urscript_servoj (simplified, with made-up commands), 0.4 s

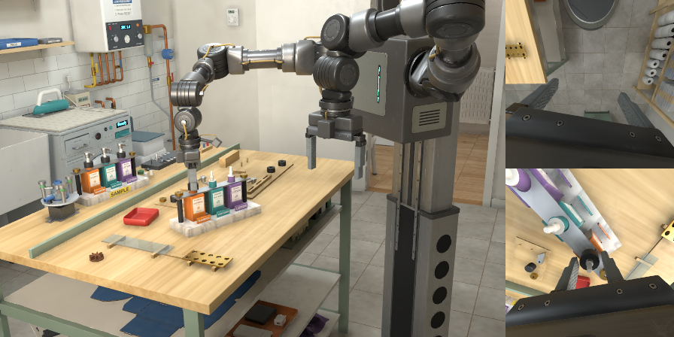R joints 91 37 -108 91 -73 0 157, 544 -307 141, 0 0 -100, 23 97 0, 42. L joints 129 43 -120 129 -71 20 -165, 420 292 335, 0 0 -100, -39 92 0, 110. Torso joints 866. Base. Camera 1083 1260 709, -41 -86 -30, -90 44 -3
right: servoj([1.5855, 0.6537, -1.8829, 1.5934, -1.2685, 0.0077, 2.7425])
right: rq_move(158)
left: servoj([2.2562, 0.7485, -2.0951, 2.2585, -1.2387, 0.3540, -2.8747])
left: rq_move(0)
set_torso([0.866])
set_base([0.000, 0.000, 0.0000])

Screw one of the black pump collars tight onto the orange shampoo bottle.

right: servoj([1.6462, 0.6385, -1.9989, 1.6114, -1.1839, 0.0480, 1.8455])
right: rq_move(159)
left: servoj([2.2559, 0.7483, -2.0950, 2.2593, -1.2384, 0.3532, -2.8737])
